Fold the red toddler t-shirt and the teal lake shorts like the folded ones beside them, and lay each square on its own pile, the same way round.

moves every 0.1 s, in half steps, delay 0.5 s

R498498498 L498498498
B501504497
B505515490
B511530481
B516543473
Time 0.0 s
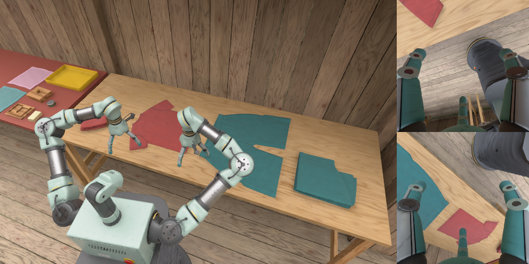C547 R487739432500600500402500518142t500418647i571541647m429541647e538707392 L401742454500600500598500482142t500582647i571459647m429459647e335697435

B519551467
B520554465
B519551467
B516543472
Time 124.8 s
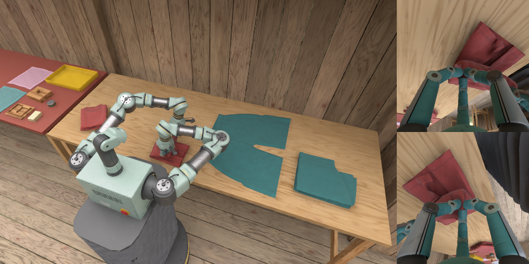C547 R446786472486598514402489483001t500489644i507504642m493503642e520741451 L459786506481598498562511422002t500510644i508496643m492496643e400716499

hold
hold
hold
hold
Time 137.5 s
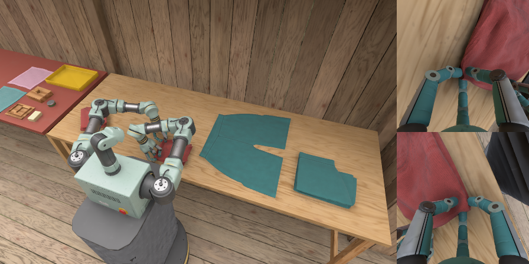C547 R430805478533594498407532484017t500483646i514508646m486508646e479738473 L439805510524594478559467426007t500514643i508496641m491495642e356739515

Rt500520488i477487483m525486481 L500500498
Rt500522486i475486480m528485478 Lt500478487i477513481m526515479
Rt500523486i474486479m528485477
hold
R500500498m528484477
L500500498
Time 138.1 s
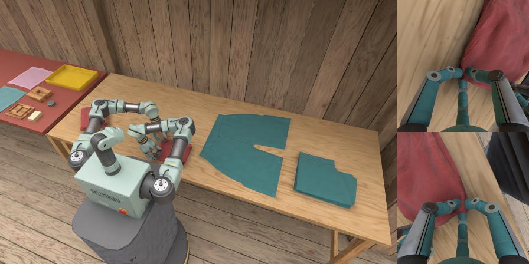C547 R430805478533594498407532484006t500488644i508504643m490505644e479738473 L439805510524594478559467426005t500513644i507496642m491495643e356739515

hold
R503500496
hold
L502500498
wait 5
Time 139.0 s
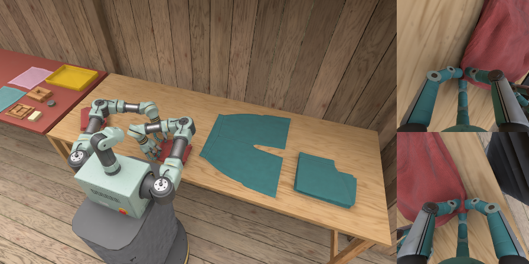C547 R430805478533594498407532484005t500488644i508504643m490505644e479738473 L439806510524594478559467426004t500512644i507496642m491495643e356739515

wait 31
R500492498502494500500 L501490496502494500500
R500484500502490500500 L501482494502488498500
R502472500 L503470494
R502462498 L503464496
R503454496 L505454497t500478486
R503450496m529484477 L507448497
R505446497 L507446497500502502500
R507446497 L507446497
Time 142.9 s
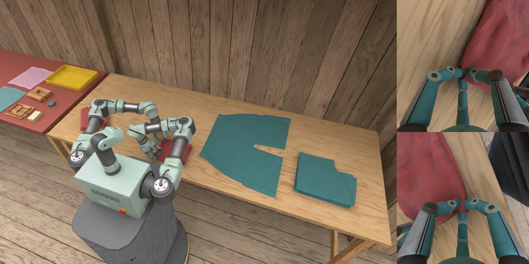C547 R430804479533595500407532480005t500488644i508504643m490505644e479737473 L440804510526594479562467429004t500512644i507496642m491494643e355739515

R507446497500502500500 L507446497500502500500
R504446499 L508444497
R507444497 L508444497500502500500
R508442497 L511442495
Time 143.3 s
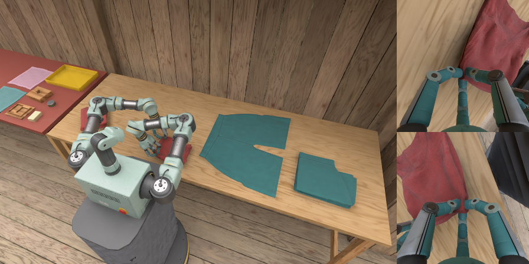C547 R430796479533595501407532480005t500488644i508504643m490505644e480731472 L440796510526594480563467429004t500512644i507496642m491494643e355735514

R511444495500502500500 L511442495500502500500
R511444495 L513444496
R511442495 L513444496
R510442497500502500500 L513442496
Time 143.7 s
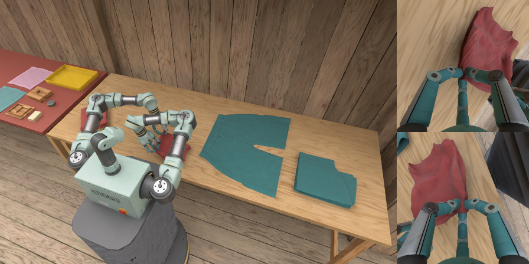C547 R431786479533595501407532481005t500488644i508504643m490505644e481724471 L441786510526594479562467429004t500512644i507496642m491494643e356729514

R508442497 L513442496502502500500
R508444497 L510444497
R508446497 L508446497
R508446497 L506444499500500500500
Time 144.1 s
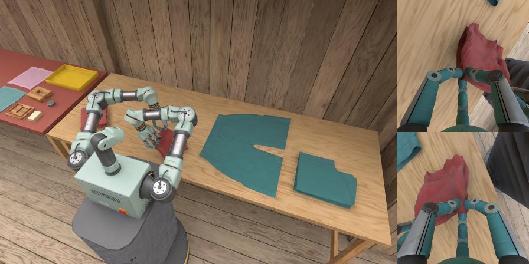C547 R433776478532595500407532481005t500488644i508504643m490505644e482716468 L443776509526594479561467428004t500512644i507496642m491494643e358723512

R507446497500500498500 L506446499
R506446499 L506446499500498500500
R506446499500498498500 L504448499500498498500
R506448499 L504446501500496498500
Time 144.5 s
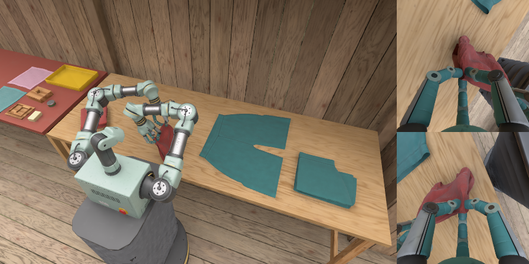C547 R434766478532595500407532482005t500488644i508504643m490505644e484708465 L445766509525595479561468427004t500512644i507496642m491494643e361717511

R506450499500496498500 L502450500
R505456497 L502456500498496498500
R505464497498496498500 L500466500
R502474498 L500472500
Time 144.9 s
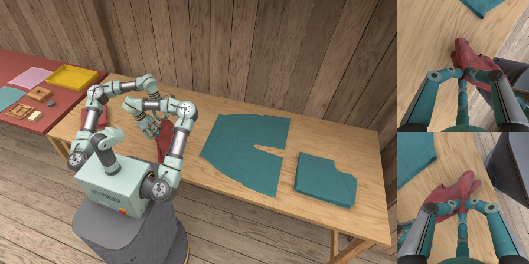C547 R436756479533594500407533482005t500488644i508504643m490505644e484701461 L447756509525594479561468428004t500512644i507496642m491494643e363711509

R502484498
R500492498 L500492498
hold
hold
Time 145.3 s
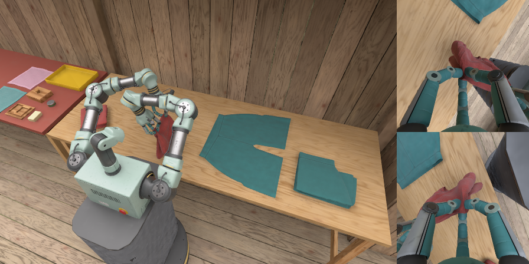C547 R437748479534594501408533480005t500488644i508504643m490505644e483693457 L447748510527594479562466429004t500512644i507496642m491494643e364706507

hold
hold
hold
hold
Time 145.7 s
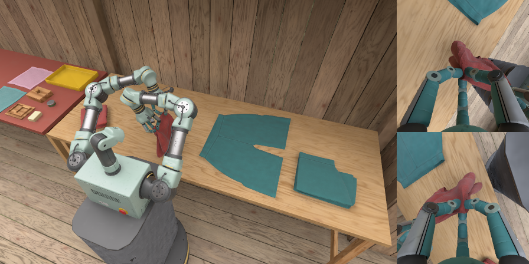C547 R437745479534594501408534479005t500488644i508504643m490505644e483691455 L447745510528594479562466429004t500512644i507496642m491494643e364705506

hold
hold
hold
hold
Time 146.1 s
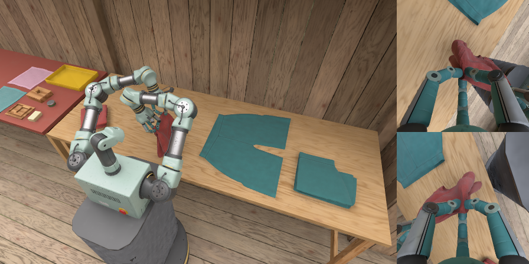C547 R437745479534594501408534479005t500488644i508504643m490505644e483691455 L447745510528594479562466429004t500512644i507496642m491494643e364705506

hold
hold
hold
hold
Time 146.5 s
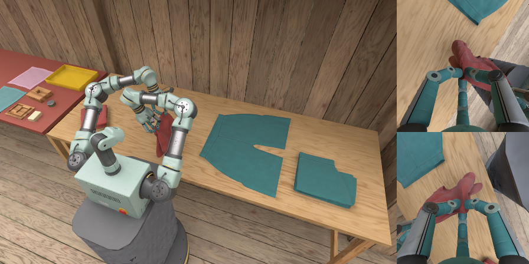C547 R437745479534594501408534479005t500488644i508504643m490505644e483691455 L447746510528594479562466429004t500512644i507496642m491494643e364705506

hold
hold
hold
hold
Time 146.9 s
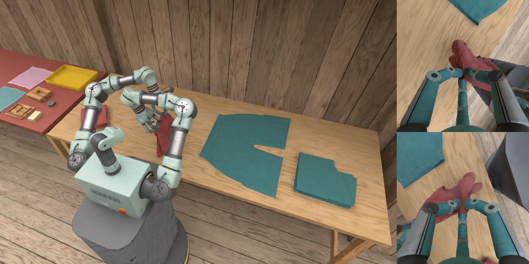C547 R437745479534594501408534479005t500488644i508504643m490505644e483691455 L447746510528594479562466429004t500512644i507496642m491494643e364705506

R502496498500498500500 L498496500502496500500
R502494498500494500500 L496492501502492500500
R504490501500490500500 L492490503502490498500
R504490501500488500500 L489490505500488498500
R506488503500486500500 L489490506500486498500
R507488505500482498500 L486488510500482500500m526516479
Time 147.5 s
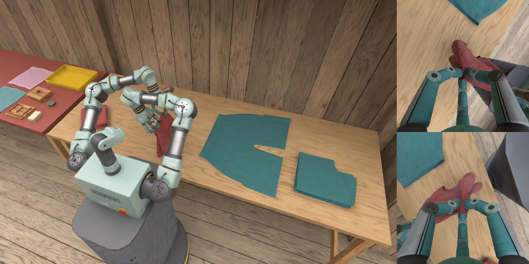C547 R437745479534594501408534479005t500488644i508504643m490505644e483691455 L447746510528594479562466430004t500512644i507496642m491494643e364705506

R509488509500478498500 L484486512500478498500
R509488509500476498500m529484476 L482486514500476498500
R508488511500474498500 L480488515500474498500i476513480
R508488513500472498500 L477488517498472498500
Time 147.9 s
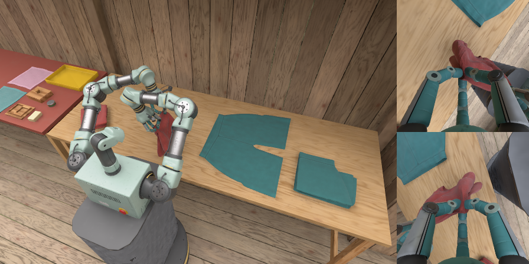C547 R438744480534594503410534473005t500488644i508504643m490505644e483690454 L446744511530594482567466434004t500512644i507496642m491494643e362704506

R510488516501472496500 L477490517500472498500
R510490518501472496500 L475490517501470496500
R509492520501470496500 L475490517501470496500
R509492522500468498500 L473492518501468496500
